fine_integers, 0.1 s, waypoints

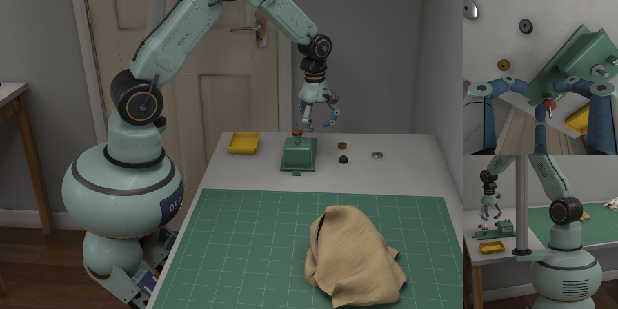R 366 335 866, 1 1 -100, -95 -32 -1, 44, tips 0 -30 132, 26 15 133, -26 15 132. Base. Camera 669 -1220 1549, -31 84 -44, 95 32 -5
36638,33471,86581,-25403,18283,-94,4406,0,-3005,13207,2602,1474,13265,-2636,1461,13217,0,0,0

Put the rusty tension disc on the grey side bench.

32595,35305,87781,-25099,18766,-26,4473,0,-2999,13207,2612,1489,13263,-2640,1434,13228,-34,5,0
